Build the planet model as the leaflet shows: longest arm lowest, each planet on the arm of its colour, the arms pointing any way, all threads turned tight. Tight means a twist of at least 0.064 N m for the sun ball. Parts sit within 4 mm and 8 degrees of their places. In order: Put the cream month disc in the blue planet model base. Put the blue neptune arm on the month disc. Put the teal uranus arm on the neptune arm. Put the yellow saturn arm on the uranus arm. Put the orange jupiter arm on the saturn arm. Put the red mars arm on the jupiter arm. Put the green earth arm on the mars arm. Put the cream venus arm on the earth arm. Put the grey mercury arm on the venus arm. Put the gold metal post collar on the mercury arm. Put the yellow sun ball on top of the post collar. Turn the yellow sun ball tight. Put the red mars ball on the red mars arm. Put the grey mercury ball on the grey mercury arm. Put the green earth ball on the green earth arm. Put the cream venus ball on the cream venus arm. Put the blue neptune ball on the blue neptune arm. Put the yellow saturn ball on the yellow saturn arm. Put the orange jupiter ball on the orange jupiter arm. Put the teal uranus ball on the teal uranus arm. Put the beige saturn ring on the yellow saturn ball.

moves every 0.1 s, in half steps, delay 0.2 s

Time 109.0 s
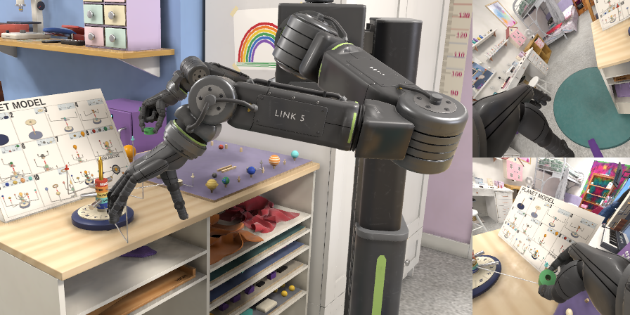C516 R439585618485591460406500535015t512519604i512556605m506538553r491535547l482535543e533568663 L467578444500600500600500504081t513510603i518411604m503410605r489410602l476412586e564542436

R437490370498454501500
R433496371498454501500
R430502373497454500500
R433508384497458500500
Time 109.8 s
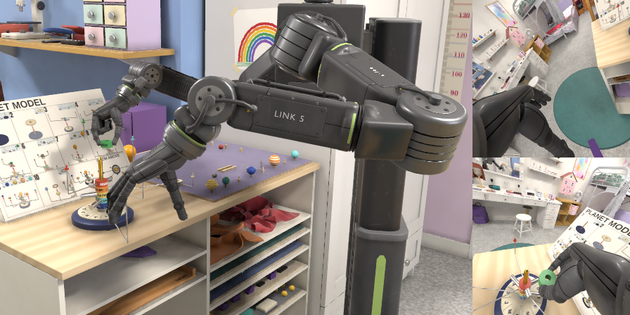C516 R418585578506590457401500487015t512520604i512556606m506538553r491535547l482535543e499569643 L467578444500600500600500504081t513510603i518411604m503410605r489410602l476412586e564543436

hold
hold
hold
hold
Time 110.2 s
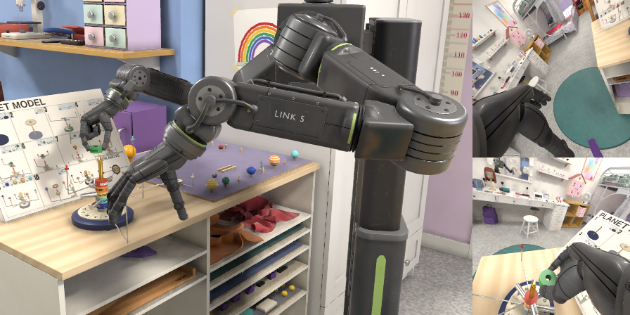C516 R415586572509590457402501481015t511520604i512556606m506538553r491536547l482535543e494568637 L467578444500600500600500503081t513510603i518411604m503410605r489410602l476412586e565543436

hold
hold
R503498503
R504498505
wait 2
R503498503
hold
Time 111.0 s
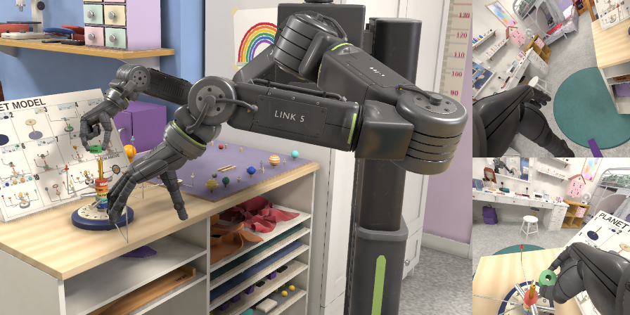C516 R415586572509590457402500481015t511520604i512556606m506538553r491536547l482535543e494568637 L467578444500600500600500503081t513510603i518411604m503410605r489410602l476412586e565543436

hold
R506498498
R509498492t503516496
R516500484
R519500479
R519500479
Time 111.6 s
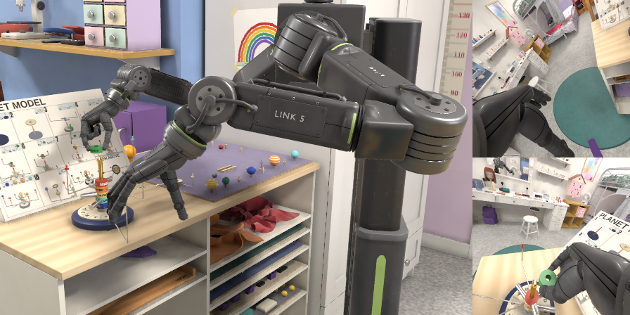C516 R415586572509590457402500481015t512520604i512556606m506538553r491536547l482535543e494569637 L467578444500600500600500503081t513510603i518411604m503410605r489410602l476412586e565543436

R516500484501500502500
R509500489
R506504495
R503510500
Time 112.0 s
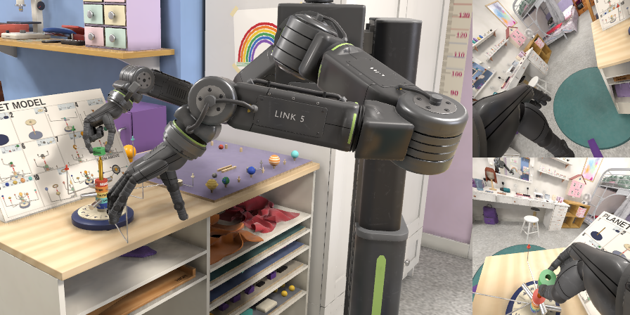C516 R418587568508590457402500481015t513520604i512556606m506538553r491536547l482535543e495570636 L467578444500600500600500504081t513510603i518411604m503410605r489410602l476412586e565543436

R501516502
R503522503t500517496
R504528502
R504540502
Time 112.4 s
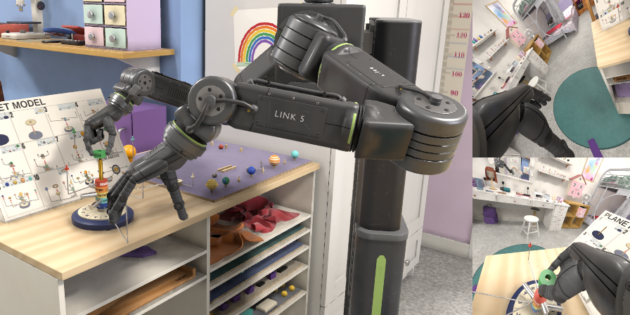C516 R418589568508590458402500481015t513520604i512556606m506538553r491536547l482535543e495571635 L467578444500600500600500503081t513510603i518411604m503410605r489410602l476412586e564543436

R503552500
R501554502
R501550502
R503538503
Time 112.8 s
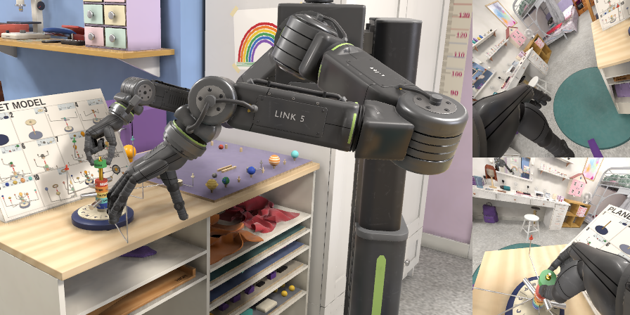C516 R418595568508590458402500481015t512520604i512556606m506538553r491536547l482535543e497572635 L467578444500600500600500503081t513510603i518411604m503410605r489410602l476412586e565543436

R501526502
R503516503
hold
hold
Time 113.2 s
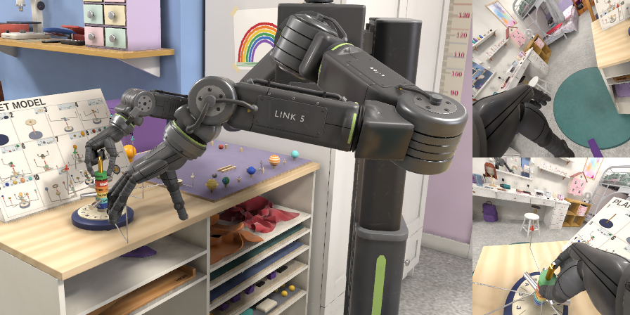C516 R418602568508590458402500481015t511519604i512555606m506538553r491536547l482535543e498574634 L467578444500600500600500503081t513510603i518411604m503410605r489410602l476412586e564543436

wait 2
Rt501513497i502488497
Rt501504499i501496499
Rt500499500i500501500
Rt500499500i500501500
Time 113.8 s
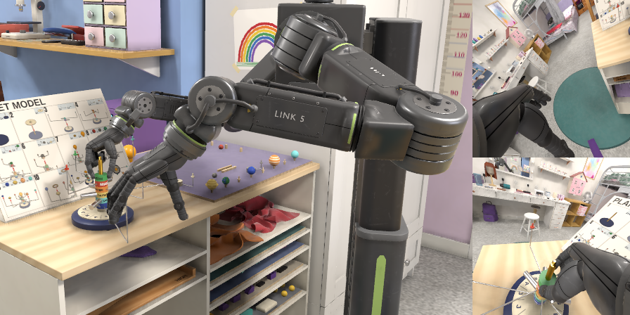C516 R418602568508590458402500481015t511519604i512556606m506538553r491536547l482535543e499575634 L467578444500600500600500503081t513510603i518411604m503410605r489410602l476412586e564543436

Rt500498500i500501500
Rt500498500i500502500
Rt500496500i500503500
Rt500498500i500503500
Rt501500500i500503500m500499504r500498502l500499501
Rt501502500m500500505r500498505l500498504
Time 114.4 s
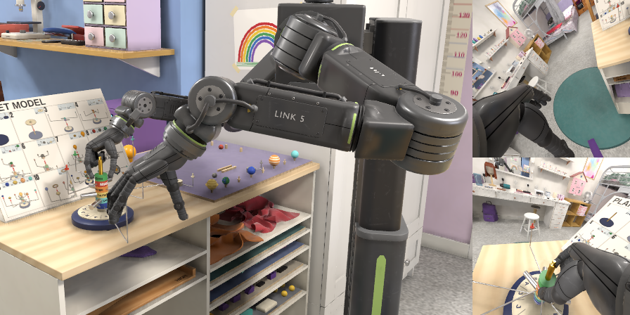C516 R418602568508590458402500481021t511515604i512560606m506538553r491536547l482535543e499575634 L467578444500600500600500503081t513510603i518411604m503410605r489410602l476412586e564543436

R503496500t501500500i500502500m500500505r500499504l500499503
R504486505t500497500i500504500m500500505r500500503l500500504
R504476515501498502500t500497500r500500502l501499503
R510468536504498502500m500499504l501499503
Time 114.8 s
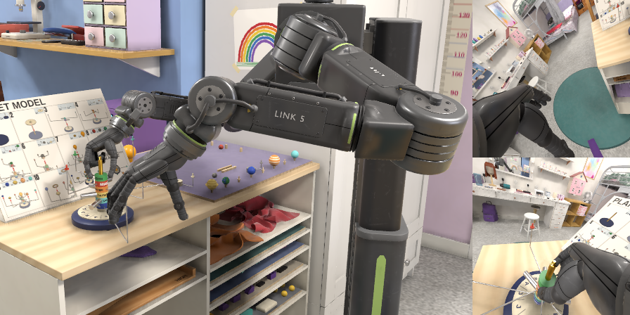C516 R418602568508590458402500481022t512516604i512563606m506538558r492534551l482534546e499575634 L467578444500600500600500503081t513510603i518411604m503410605r489410602l476412586e564543436

R517466561507496502500r500500502l501499502
R529466588507496502500r500500502
R540470607510492502500l500500501
R560470614511488504500r500500502
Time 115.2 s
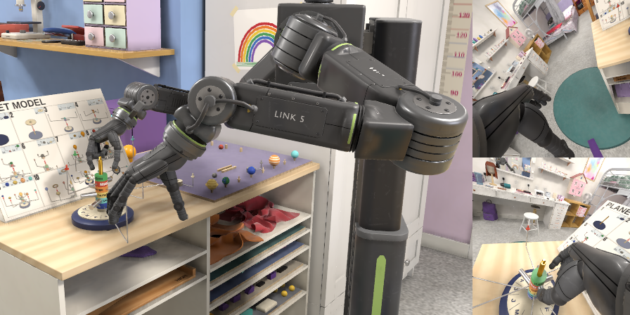C516 R419597574508591460402499480026t512513604i512566606m506537562r492534554l482533549e500573637 L467578444500600500600500503081t513510603i518411604m503410605r489410602l476412586e564543436

R574470613513486502500r500500501
R586476611513480502500e577454600
R591486609511476501500t500499500i500501500
R587506610511474501500
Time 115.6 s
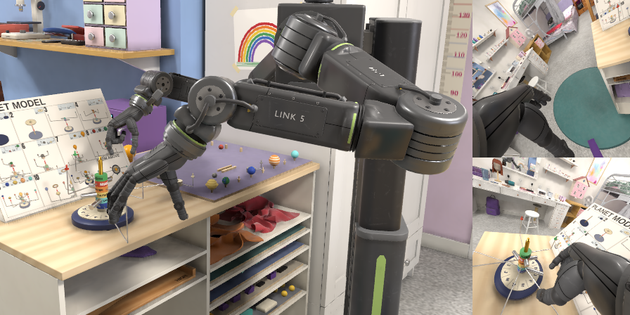C516 R429593592508594466403499474026t512513604i512566606m506537563r492534555l482533550e508569651 L467578444500600500600500503081t513510603i518411604m503410605r489410602l476412586e565543436

R578526612508472501500
R570548611507474499500
R563564609506476500500
R555578603504482502500
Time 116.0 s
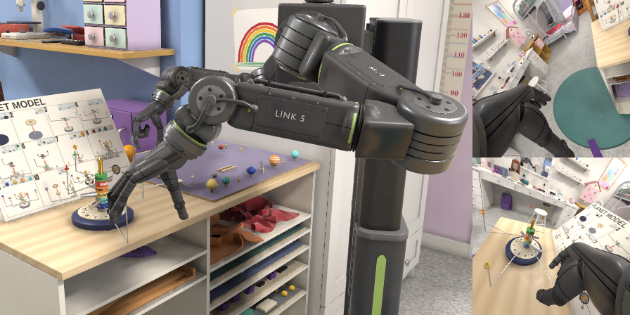C516 R442594610511596473408499461027t512512604i512566606m506537563r492534555l482533550e522561666 L467578444500600500600500503081t513510603i518411604m503410605r489410602l476412586e564543436

R550586597503486500500
R543584582503490500500
R535574567503492500500
R527558548
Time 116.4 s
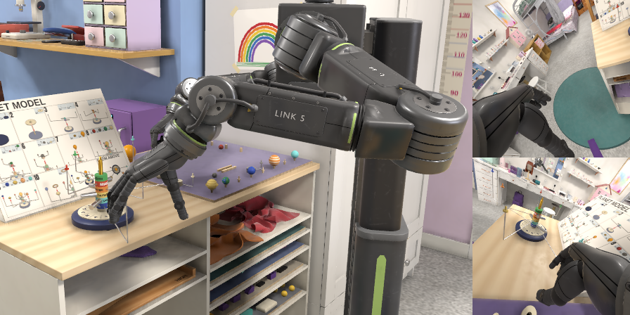C516 R451607627513596476413500451027t512512604i512566606m506537563r492534555l482533550e534556672 L467578444500600500600500503081t513510603i518411604m503410605r489410602l476412586e564543436

R519540531
R511522517
hold
hold
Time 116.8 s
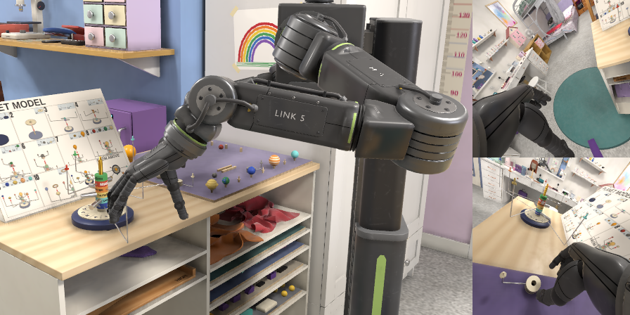C516 R455616634513597477414500449027t512512604i512566606m506537563r492534555l482533550e538556673 L467578444500600500600500503081t513510603i518411604m503410605r489410602l476412586e564543436

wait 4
R500498497
hold
hold
hold
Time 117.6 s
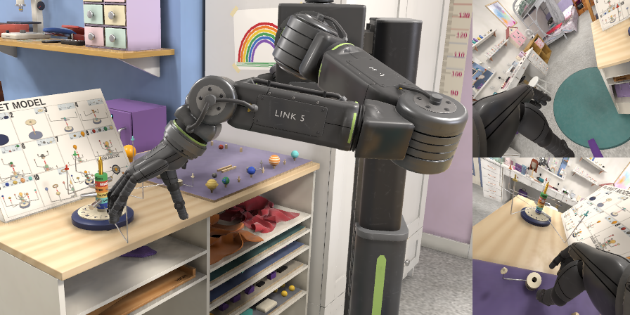C516 R456617635513597478414500449027t512512604i512566606m506537563r492534555l482533550e539556673 L467578444500600500600500503081t513510603i518411604m503410605r489410602l476412586e564543436

hold
R505512496
R508524491
R511538485
R513544484t500503500i500496500
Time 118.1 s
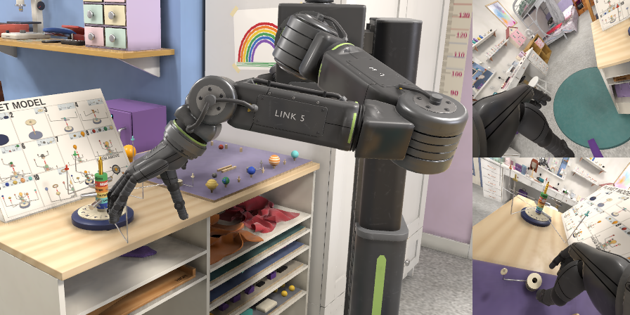C516 R456618634513597478414500449027t512512604i512566606m506537563r492534555l482533550e539556673 L467578444500600500600500503081t513510603i518411604m503410605r489410602l476412586e564543436

R510542487t500505500i500494500
R507534489i500494500
Rt500505500i500493500
R503510497t500504500i500493500
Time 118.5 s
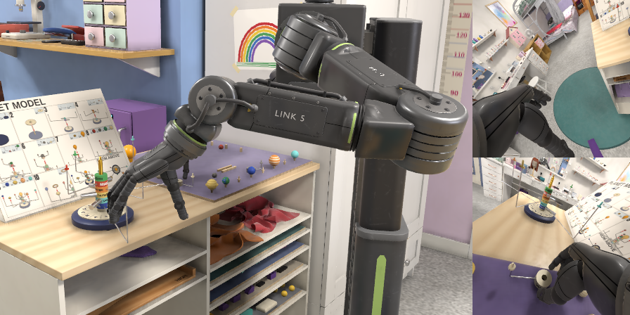C516 R457625632514597478414500449022t512515605i512562606m506537563r492534555l482533550e539559671 L467578444500600500600500503081t513510603i518411604m503410605r489410602l476412586e564543436

Rt500504500i500492499
Rt501500500i500496499
Rt501506499i501491498m500500499
Rt501513497i502486496m500500497r500500498l500500498
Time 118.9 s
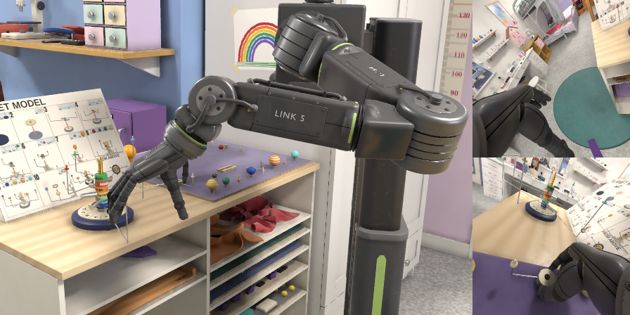C516 R457626631513597478414500449016t512518605i512557606m506537563r492534555l482533550e539561670 L467578444500600500600500503081t513510603i518411604m503410605r489410602l476412586e564543436

Rt501518495i503483494l501500498
Rm500500497r500500497
Rt501518495i503483494m500500497l501500498
Ri503483495r500500498
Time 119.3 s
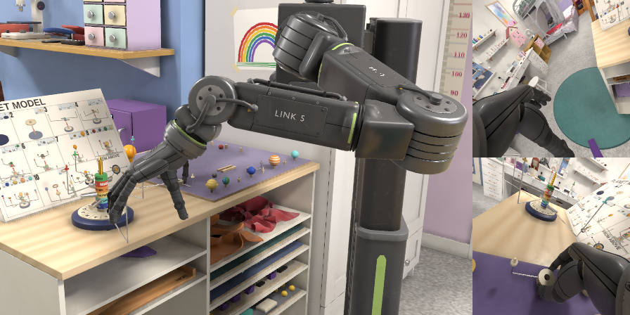C516 R458627632513597478414500449015t513519604i513555605m506537560r492534554l482533548e539561670 L467578444500600500600500503081t513510603i518411604m503410605r489410602l476412586e564543436

R500492500t501517496m500500497r500500498l500500498
R500480500
R496458493500502500500m500500497r500500498l500500498
R489432481500506500500
R475410464500512500500t502518495m500500498r500500498l500501498
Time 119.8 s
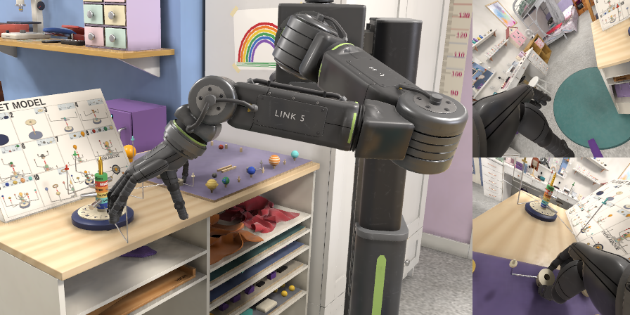C516 R457626632513597478414500449015t512519604i514555606m506537556r492533551l482533546e539560670 L467578444500600500600500503081t513510603i518411604m503410605r489410602l476412586e564543436

R461396447497516500500
R450392435497520500500
R442392428498522501500m500501499r500501499l500501499
R437398425501524502500
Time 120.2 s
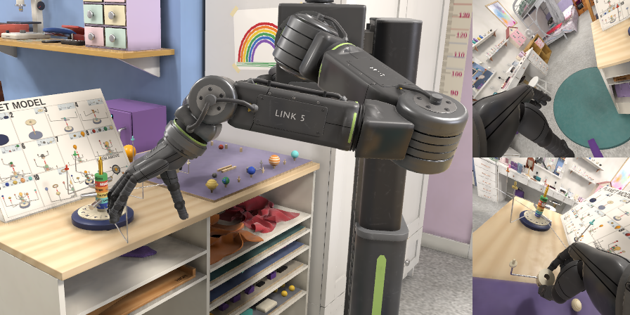C516 R454613627512597477411500454015t513519604i514555606m506537554r492533549l482534544e537557672 L467578444500600500600500503081t513510603i518411604m503410605r489410602l476412586e564543436

R430404420501526502500
R428418411501528502500
R426434400498528501500t502517496r499501499
R429452390498526501500
